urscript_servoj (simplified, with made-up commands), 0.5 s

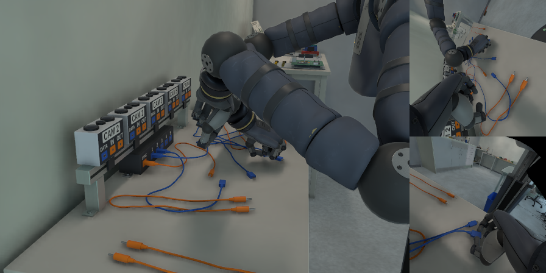R joints 68 8 -104 89 102 -103 -100, 315 -58 14, 2 -35 -94, -98 -20 6, 3, tips 18 33 106, 18 59 108, 7 44 65, -10 40 58, -21 40 52. L joints 7 52 -5 128 80 -78 -62, 412 228 136, 37 0 -93, 4 100 2, 12, tips 17 -28 107, 18 -66 108, 6 -44 74, -10 -40 66, -22 -39 59. Torso joints 725. Base. Camera 237 956 397, 23 -92 -31, -97 -24 1
right: servoj([1.1895, 0.1348, -1.8081, 1.5450, 1.7816, -1.7919, -1.7417])
right: rq_move(246)
right: set_thumb([0.018, 0.033, 0.106])
right: set_index([0.018, 0.059, 0.108])
right: set_middle([0.007, 0.044, 0.065])
right: set_ring([-0.010, 0.040, 0.058])
right: set_little([-0.021, 0.040, 0.052])
left: servoj([0.1270, 0.9049, -0.0937, 2.2314, 1.3968, -1.3665, -1.0856])
left: rq_move(224)
left: set_thumb([0.017, -0.028, 0.107])
left: set_index([0.018, -0.066, 0.108])
left: set_middle([0.006, -0.044, 0.074])
left: set_ring([-0.010, -0.040, 0.066])
left: set_little([-0.022, -0.039, 0.059])
set_torso([0.725])
set_base([0.000, 0.000, 0.0000])

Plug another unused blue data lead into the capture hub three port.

right: servoj([1.2194, 0.3186, -1.6259, 1.5245, 1.9765, -1.6409, -1.3802])
right: rq_move(253)
right: set_thumb([0.018, 0.034, 0.105])
right: set_index([0.019, 0.055, 0.106])
right: set_middle([0.007, 0.045, 0.065])
right: set_ring([-0.010, 0.042, 0.058])
right: set_little([-0.021, 0.041, 0.053])
left: servoj([0.2659, 0.7842, -0.3386, 2.2938, 1.2061, -1.3758, -1.1118])
left: rq_move(223)
left: set_thumb([0.017, -0.028, 0.106])
left: set_little([-0.021, -0.039, 0.059])
set_base([0.000, 0.000, -0.0003])
